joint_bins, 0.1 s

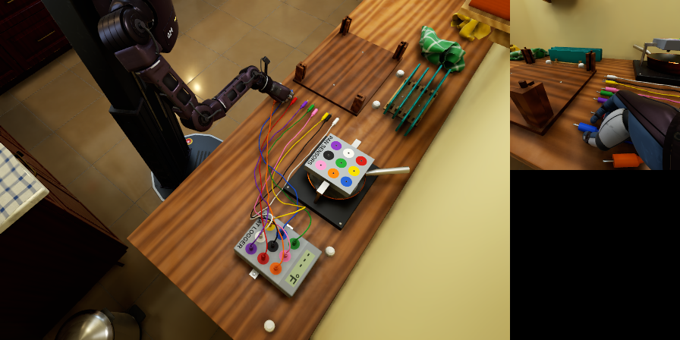R joints 24 11 -63 88 -20 -60 119, 497 74 18, 35 54 -77, 84 -54 0, 8, tips 13 25 104, 13 54 106, 5 37 63, -8 33 55, -18 33 50. Torso joints 800. Base. Camera 476 -764 942, -7 46 -89, 99 12 -2

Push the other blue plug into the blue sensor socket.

128 128 128 127 129 129 128 26 128 128 128 128 128 128 128 128 128 128 128 128 128 128 128 128 128 128 128
